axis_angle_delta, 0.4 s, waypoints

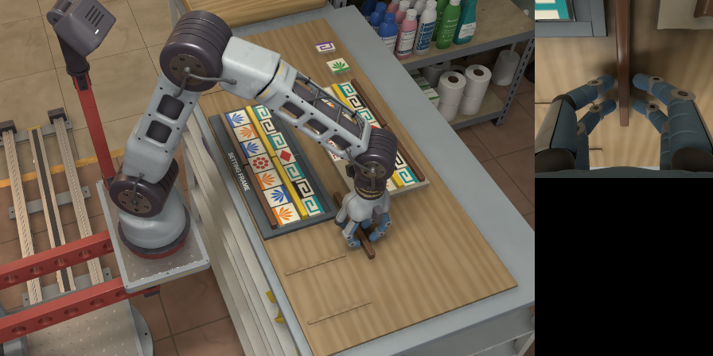R 722 -279 31, 0 0 -100, 100 1 0, 22, tips 18 -19 146, 18 19 146, -18 19 147, -18 -19 146. Base. Camera 245 -946 1165, 23 60 -77, 93 -36 0

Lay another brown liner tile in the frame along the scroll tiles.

position: -0.1 3.2 0.1; rotation: 0.46 0.02 0.89 0.1; gripper: 2.2; thumb: 0.0 0.0 0.0; index: 0.0 0.0 0.0; middle: 0.0 0.0 0.0; ring: 0.0 -0.1 0.0
base: 0.0 0.0 0.0
